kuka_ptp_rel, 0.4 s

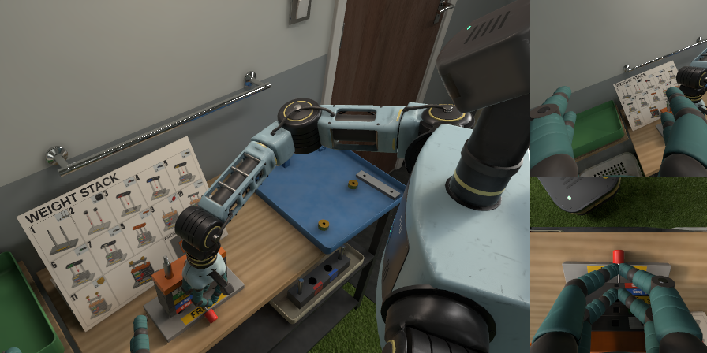R joints 80 7 -102 79 -98 74 -169, 455 30 92, 1 0 -100, 46 89 1, 0, tips 19 -5 131, 19 6 131, -19 4 131, -19 -7 131. L joints 4 20 45 129 -89 83 -142, 444 323 416, 77 -63 -7, -62 -72 -32, 112, tips 19 66 131, 19 -66 131, -19 -66 131, -19 66 131. Torso joints 681. Base. Camera 190 451 871, 24 -71 -66, -94 -34 3

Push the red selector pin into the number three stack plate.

R: GRIP(30.3)
R: SET_thumb({thumb_x 0.0, thumb_y -25.9, thumb_z 4.3})
R: SET_index({index_x 0.0, index_y 31.1, index_z 7.0})
R: SET_middle({middle_x 0.0, middle_y 29.9, middle_z 6.5})
R: SET_ring({ring_x 0.0, ring_y -28.0, ring_z 6.4})
